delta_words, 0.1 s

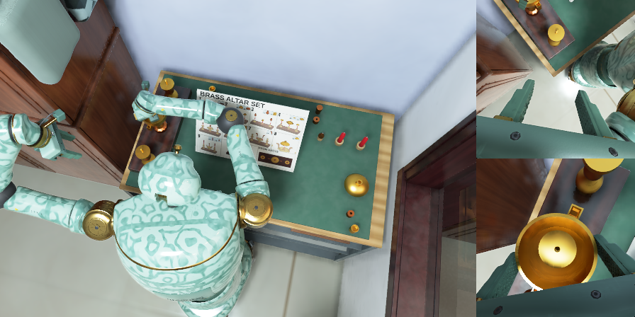R -362 1272 663, -13 94 32, 92 0 39, 100. L -535 1034 426, 28 95 15, 45 1 -89, 58. Base. Camera 1444, -2 94 35, 100 2 0

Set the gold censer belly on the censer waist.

R right 1 down 3 near 1 tipaway 0 close 10 L right 0 B500500500
